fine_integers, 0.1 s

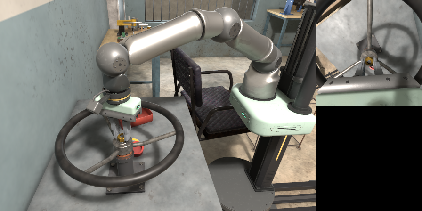R 632 366 184, 0 0 -100, 91 -41 0, 22. Base. Camera 566 852 589, -6 -84 -54, -100 8 0
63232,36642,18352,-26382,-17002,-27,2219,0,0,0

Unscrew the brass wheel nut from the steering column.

63220,36633,18329,-23578,-20713,-20,19,-17,1,0
